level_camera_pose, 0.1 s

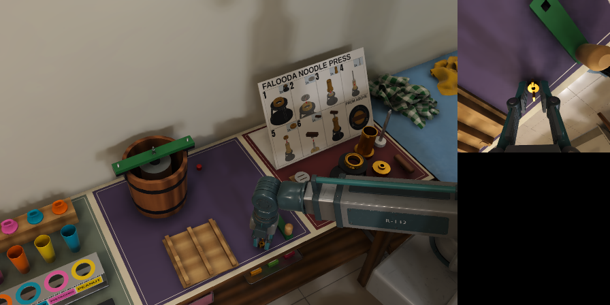R 112 1215 776, 0 100 0, 95 0 -32, 20. Base. Camera 1234, 1 73 68, 100 -1 0
R528804444500600500595500468020 B500500500

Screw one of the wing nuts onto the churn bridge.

R528804444500600500595500468000
